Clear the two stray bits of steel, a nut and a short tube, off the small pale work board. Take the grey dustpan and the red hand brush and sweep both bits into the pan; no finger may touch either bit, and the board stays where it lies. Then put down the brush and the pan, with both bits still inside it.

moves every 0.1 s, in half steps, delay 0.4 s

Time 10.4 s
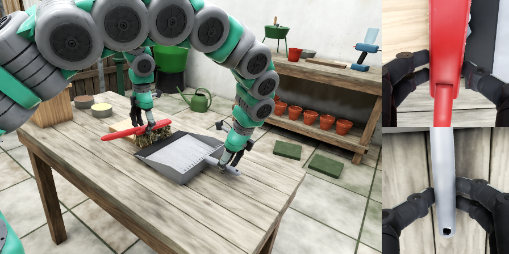C527 R537622415482597514561500579015t500483645i512516646m488516646e507516378 L469613453501600504570502428030t500524645i512477646m488477646e425504428

L546504463498488499500
L534504474500490497500
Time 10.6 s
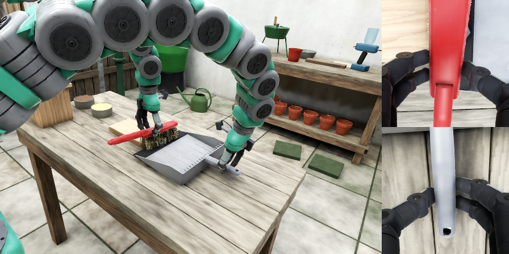C527 R537622415482597514561500579015t500483645i512516646m488516646e507516378 L474613449501600504571502430030t500524645i512477646m488477646e427506427

L519500485501492498500
L505488497
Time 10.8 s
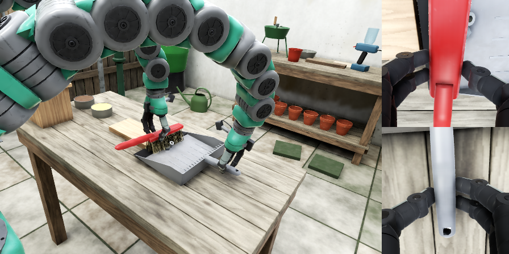C527 R537622415482597514561500579015t500483645i512516646m488516646e507516378 L480614444500600504574503433030t500524645i512477646m488477646e430508423

L493476508498498499500
L485464514
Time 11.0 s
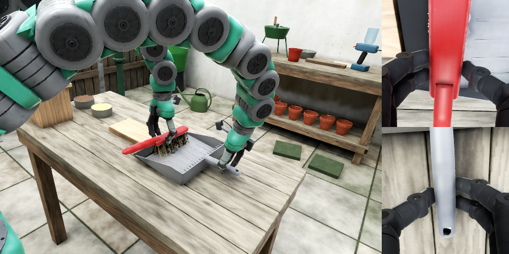C527 R537622415482597514561500579015t500483645i512516646m488516646e507516378 L486614439500600504578502437030t500524645i512477646m488477646e435512421

L481458515
L482464514
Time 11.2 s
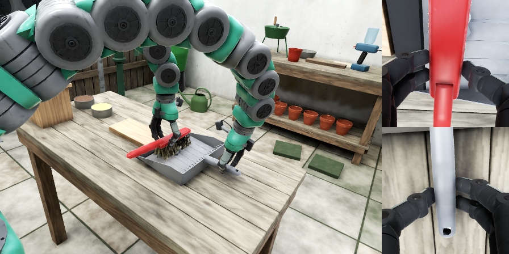C527 R537622415482597514561500579015t500483645i512516646m488516646e507516378 L487615438500600504579502438030t500524645i512477646m488477646e435512420

L486476509
L493486505
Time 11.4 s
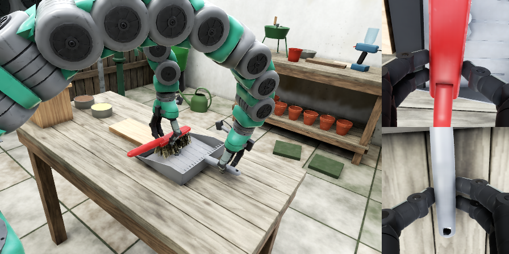C527 R537622415482597514561500579015t500483645i512516646m488516646e507516378 L486611439501600504579502439030t500524645i512477646m488477646e433509421

hold
hold
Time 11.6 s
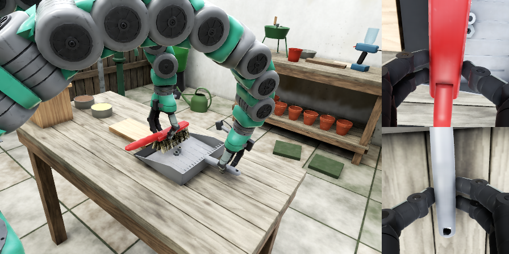C527 R537622415482597514561500579015t500483645i512516646m488516646e507516378 L485608440501600504579501439030t500524645i512477646m488477646e432507421

hold
L497498500
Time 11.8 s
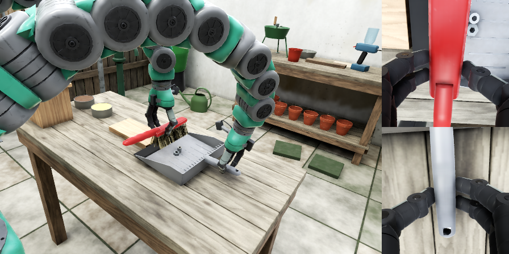C527 R537622415482597514561500579015t500483645i512516646m488516646e507516378 L483605442501600504579501439030t500524645i512477646m488477646e430505422

L492496501502504501500
L477494501502512501500
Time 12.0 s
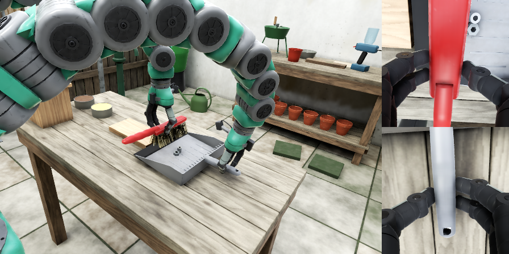C527 R537622415482597514561500579015t500483645i512516646m488516646e507516378 L483605442501600504579502439030t500524645i512477646m488477646e430504422

L459494504500522500500
L440494508500538500500e461464505
L429496514502552501500e451462510
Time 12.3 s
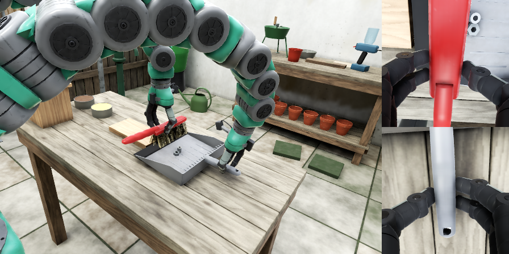C527 R537622415482597514561500579015t500483645i512516646m488516646e507516378 L483605442501600504579502439030t500524645i512477646m488477646e430504422

L422498514502560501500
L420498518502562501500
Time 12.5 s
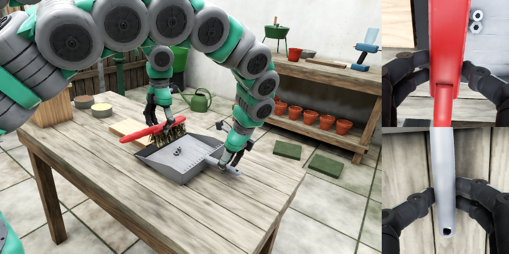C527 R537622415482597514561500579015t500483645i512516646m488516646e507516378 L481604442500600504577502436030t500524645i512477646m488477646e429503421

L422496519503560503500
L423496520503562503500
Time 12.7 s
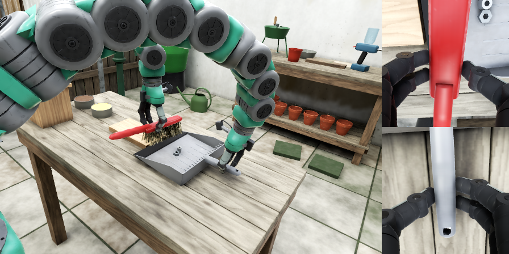C527 R537622415482597514561500579015t500483645i512516646m488516646e507516378 L475604443501600504568502426030t500524645i512477646m488477646e424499421

L426500520502562501500
Rt500529484i500476488 L431498521502562501500
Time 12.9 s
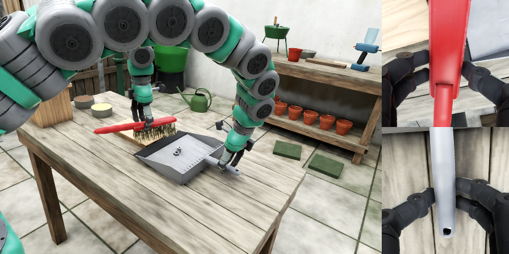C527 R537622415482597514561500579015t500483645i512516646m488516646e507516378 L466604444502600504550502413030t500524645i512477646m488477646e418495423

R504502498 L432500520502562501500
R505502497 L435498520502562501500
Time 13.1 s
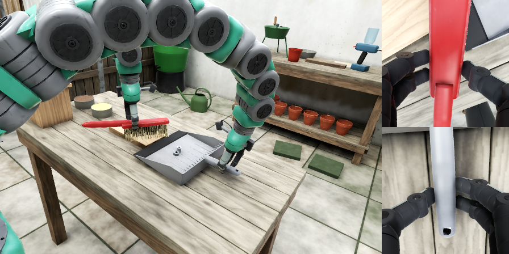C527 R537622415482597514561500579015t500483645i512516646m488516646e507516378 L458603446503600504529503404030t500524645i512477646m488477646e412492425

R508502494 L443498519502560501500
R507500492 L456502517503556500500
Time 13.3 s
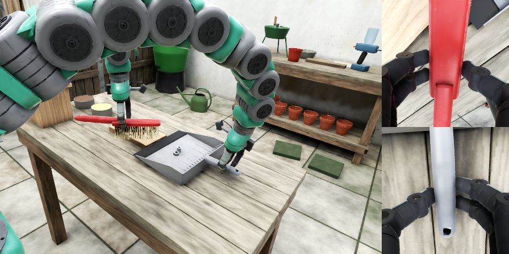C527 R537622415482597514561500579015t500483645i512516646m488516646e507516378 L449603448504600504506504400030t500524645i512477646m488477646e405489428

R507498492498500499500 L470514513500544500500
R507498495495500496500 L478526507499530502500
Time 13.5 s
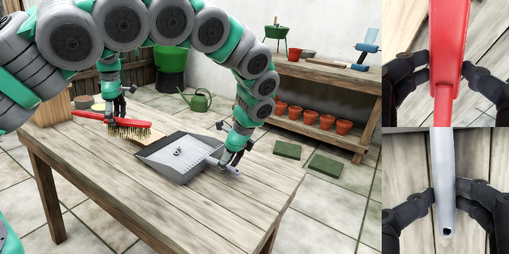C527 R537622415482597514561500579015t500483645i512516646m488516646e507516378 L442604450504600504482505402030t500524645i512477646m488477646e399488431

R505496497495500493500 L489538504500516500500
R504494495495500493500 L496544502
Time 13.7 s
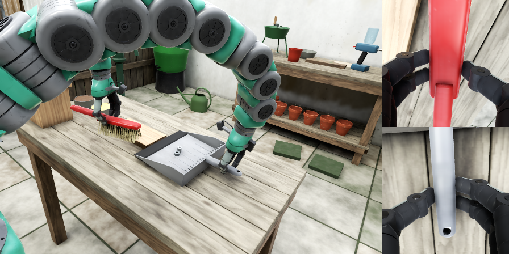C527 R538622415482597514561500579015t500483645i512516646m488516646e508516378 L435603452505600504460505408030t500524645i512477646m488477646e392486435

R504494495494500492500 L500546503e517532515
R504494498494500492500 L502542501
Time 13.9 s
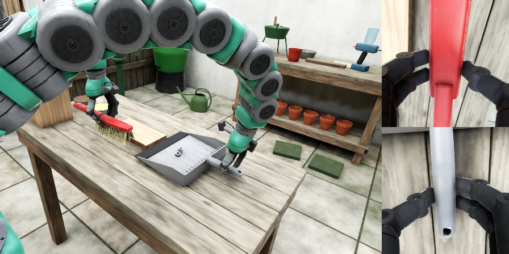C527 R539622414483598514561500579015t500483645i512516646m488516646e508516377 L432605454506600503445506417030t500524645i512477646m488477646e389487439

L500528500
R500498500498500499500 L500514500
